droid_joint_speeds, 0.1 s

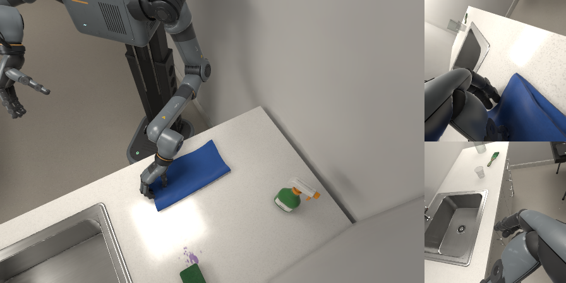R joints 45 62 -26 133 -123 90 -44, 476 -66 1264, 33 69 -65, 61 -68 -41, 96, tips 17 -13 122, 29 106 124, 6 107 125, -18 107 121. L joints -8 19 -6 108 27 -55 -46, 524 293 930, 29 25 -92, -70 72 -2, 38, tips 16 -19 123, 26 -75 125, 6 -74 124, -15 -71 121. Torso joints 835. Camera 781 560 1890, -47 -11 -88, -28 96 3

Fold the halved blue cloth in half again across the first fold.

[0.00, 0.00, 0.00, 0.00, 0.00, 0.00, 0.00, 0.00, 0.000, 0.000, 0.000, 0.000, 0.000, 0.000, 0.000, 0.000, 0.000, 0.000, 0.000, 0.000, -0.02, 0.02, 0.02, 0.02, 0.03, 0.00, -0.01, 0.68, 0.001, -0.011, 0.000, -0.006, 0.014, -0.004, 0.000, 0.013, 0.000, 0.002, 0.019, 0.000, 0.000]
